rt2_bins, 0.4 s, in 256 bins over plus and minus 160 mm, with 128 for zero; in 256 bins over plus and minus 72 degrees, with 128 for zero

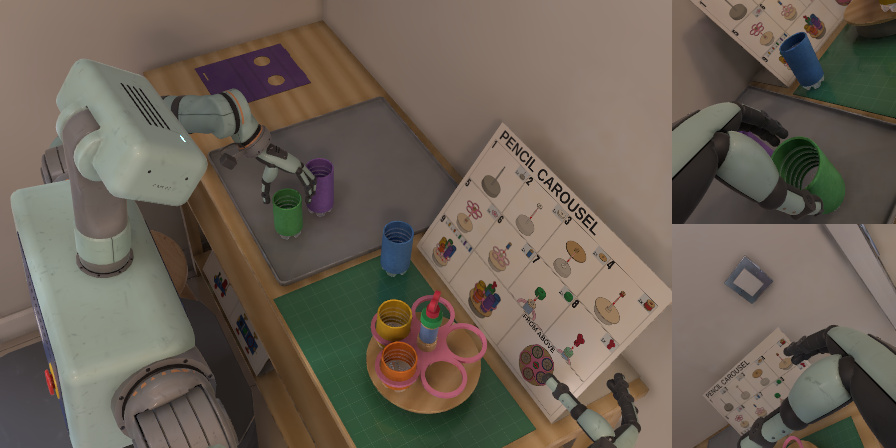R 495 -402 367, 24 97 -7, 90 -25 -37, 81, tips 13 -10 103, 18 89 104, 3 90 105. L 403 248 98, -8 -20 -98, -92 40 -1, 65, tips 13 -1 105, 18 -78 105, 4 -79 105. Base. Camera 49 -641 1116, 30 58 -75, 89 -45 1

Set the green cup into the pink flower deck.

0 128 128 128 128 128 128 0 128 128 128 128 128 128 128 128 128 127 127 123 128 128 128 42 128 130 128 128 128 128 128 128 128 128 128 128
